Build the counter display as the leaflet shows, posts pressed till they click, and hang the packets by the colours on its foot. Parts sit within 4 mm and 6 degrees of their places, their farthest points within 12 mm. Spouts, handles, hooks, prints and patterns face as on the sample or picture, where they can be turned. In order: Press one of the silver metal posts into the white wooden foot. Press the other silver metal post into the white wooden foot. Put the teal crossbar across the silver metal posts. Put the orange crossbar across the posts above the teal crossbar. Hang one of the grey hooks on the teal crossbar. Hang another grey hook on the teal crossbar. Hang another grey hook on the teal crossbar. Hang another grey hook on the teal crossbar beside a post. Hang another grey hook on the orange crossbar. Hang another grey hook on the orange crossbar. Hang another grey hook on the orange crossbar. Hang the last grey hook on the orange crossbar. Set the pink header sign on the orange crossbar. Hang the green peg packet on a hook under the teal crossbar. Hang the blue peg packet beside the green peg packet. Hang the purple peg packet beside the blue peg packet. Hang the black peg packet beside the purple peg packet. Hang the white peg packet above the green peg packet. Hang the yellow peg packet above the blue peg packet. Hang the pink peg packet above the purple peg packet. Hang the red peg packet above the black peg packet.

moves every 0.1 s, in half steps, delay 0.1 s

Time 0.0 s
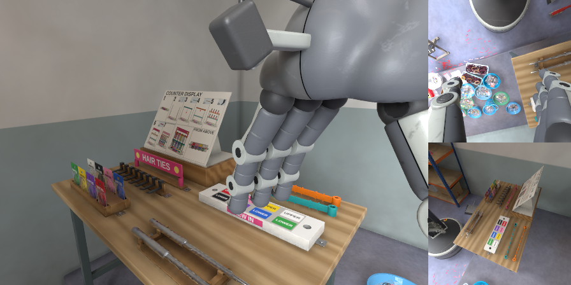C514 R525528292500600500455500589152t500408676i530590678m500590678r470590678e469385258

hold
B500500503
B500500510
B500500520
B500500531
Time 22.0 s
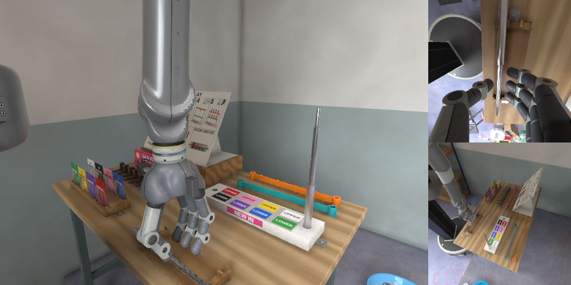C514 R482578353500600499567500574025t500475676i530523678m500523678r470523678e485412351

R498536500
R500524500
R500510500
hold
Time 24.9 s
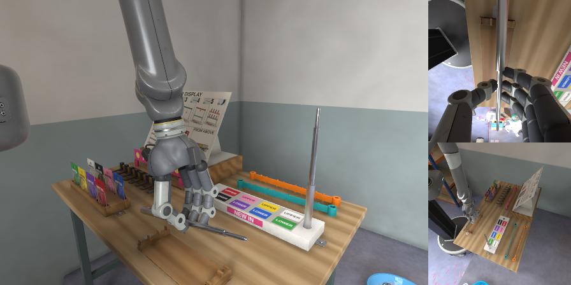C514 R488565362518598489564497576005t500485675i530514678m500513678r470513678e443404369

R514470532490496483500e398516530
R516470532488496482500e398524528
R517466540487496478500e388532525
R516462548485496476500e387538520
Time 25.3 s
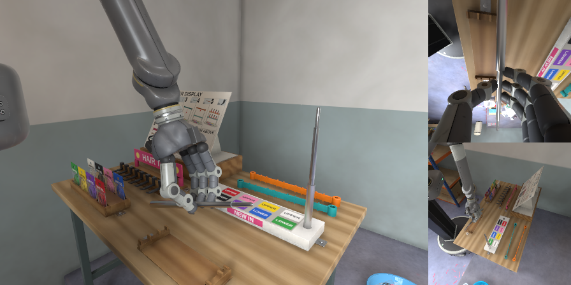C514 R492559369531593482562495579005t500485675i530514678m500513678r470513678e421408374

R515458556483494474500e387548516
R517456560480494469500e385564516
R516456566480494467500e389578517
R514460568480494467500e402586514
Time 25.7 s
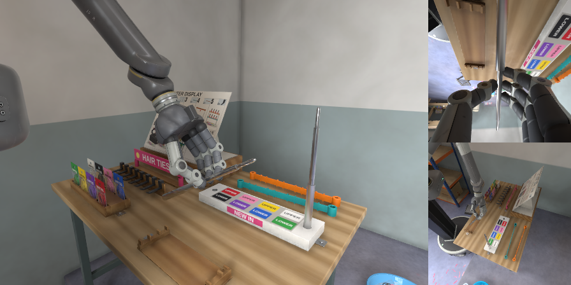C514 R496549382550582472557494582005t500485675i530514678m500513678r470513678e398420378

R510464568480492467500
R510468570480492467500
R505472571480494467500
R504476569480494469500
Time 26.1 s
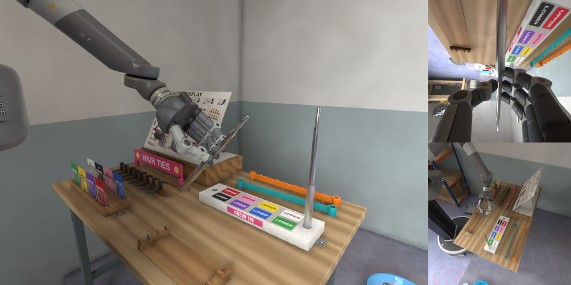C514 R498540397569563464552493585005t500485675i530514678m500513678r470513678e383440380

R503482571480492469500
R503486571480492469500
R499490570482492470500t500536478m500478489r500478489
R499492570482494468500
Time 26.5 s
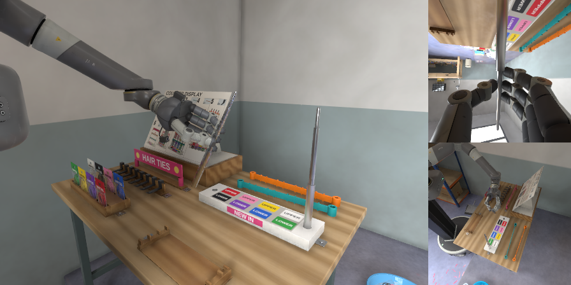C514 R499536413583539460546495589005t500485675i530514678m500513678r470513678e380461383

R497498570480494467500
R497504570480492469500
R498512566481492472500
R499520558483494474500
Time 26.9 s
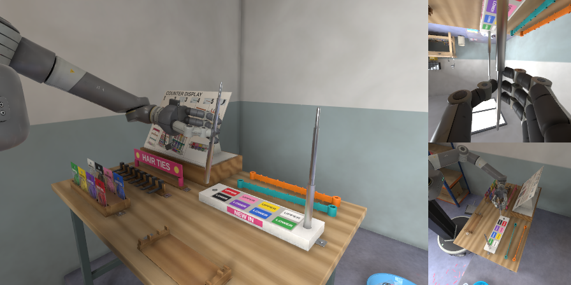C514 R498535428591512460540498591005t500485675i530514678m500513677r470513678e386483385

R500528536490496483500
R500530514
R502518502498498498500
R502506500
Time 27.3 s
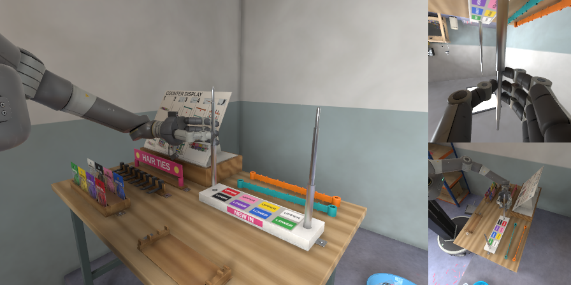C514 R498541435592500462538500592005t500485675i530514678m500513677r470513678e393494385

hold
hold
R500506496502500500500
R500514496504500500500
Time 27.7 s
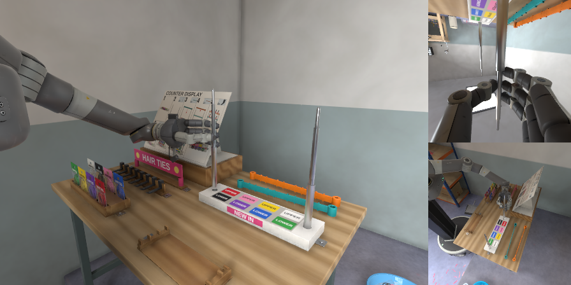C514 R498541435593500462538500593005t500485675i530514678m500513677r470513678e393494385

R500518496
R500518498
R500518500
R500514500
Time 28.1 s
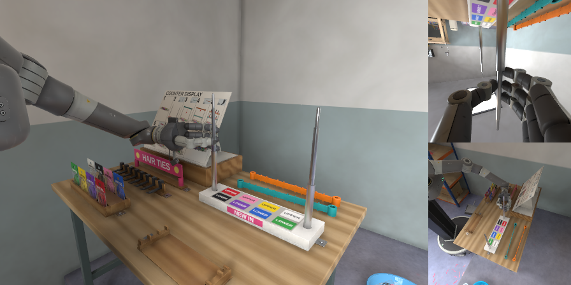C514 R498545434593500462538499593005t500485675i530514678m500513677r470513678e394496385

R500508500
hold
hold
hold
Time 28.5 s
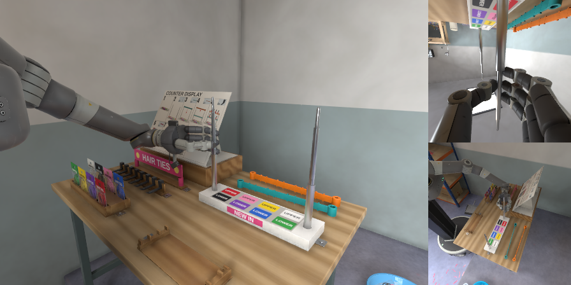C514 R498547435593500462538499593005t500485675i530514678m500513677r470513678e395497385

R500506500
R500514498
R500518498
R500516500
R500516500
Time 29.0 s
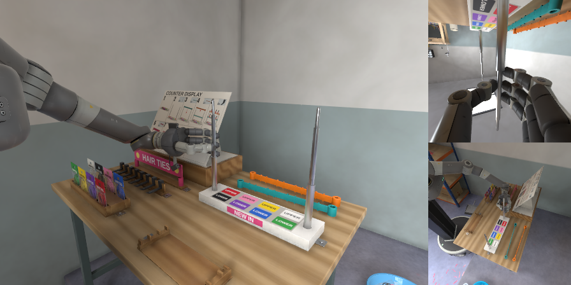C514 R498549434593500462538498593005t500485675i530514678m500513677r470513678e397499384

R500520500
R500522498
Rt500538477m500479490r500478490
R498514498
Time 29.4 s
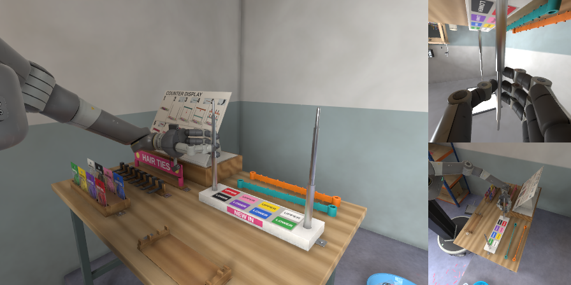C514 R498550435593499462538498593005t500485675i530514678m500513677r470514678e398500384

R498506498
R498498500
R498494500
R498492500
